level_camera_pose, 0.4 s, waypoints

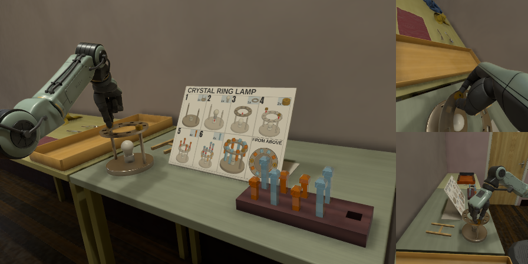R -335 236 982, 0 100 0, -4 0 100, 6, tips 17 38 148, 21 74 149, 8 53 79, -13 49 71. Base. Camera 397, -3 29 96, 100 9 0
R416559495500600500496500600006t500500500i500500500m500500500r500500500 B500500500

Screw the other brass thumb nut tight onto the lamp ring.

R416559496500600500525500597000t508538483i507465484m500500497r499502497
